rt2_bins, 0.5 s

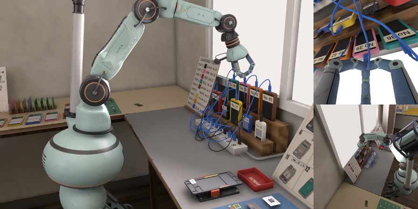R 616 -128 251, 35 -13 -93, 79 58 21, 0, tips 0 -7 131, 6 5 132, -6 3 130. Base. Camera -208 -1157 515, 34 89 -29, 93 -37 -4

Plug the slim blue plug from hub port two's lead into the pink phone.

0 125 128 133 128 128 128 224 128 108 138 150 141 144 106 141 144 128 128 128
